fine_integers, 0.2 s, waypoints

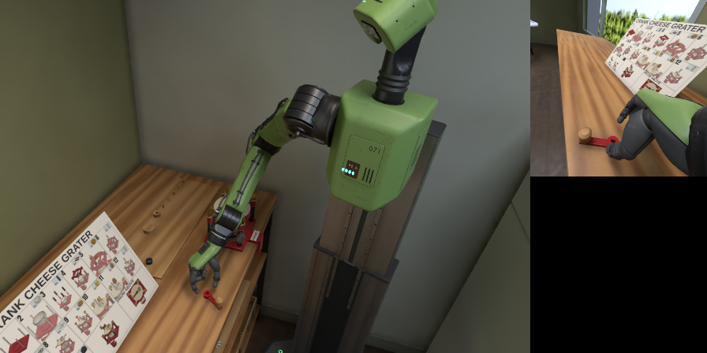R 259 -332 906, 18 29 -94, 89 -46 3, 27, tips 15 18 124, 15 76 125, 6 43 74, -10 41 66. Base. Camera 854 177 1849, -72 -41 -56, -54 83 9
25869,-33240,90563,-25173,-15447,-4574,2660,1534,1792,12409,1527,7573,12534,596,4330,7407,-992,4056,6600,0,0,0

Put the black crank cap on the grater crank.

25815,-33113,90782,-25161,-16609,-3412,2640,1522,1813,12409,1555,7593,12531,572,4356,7384,-991,4070,6610,0,0,2
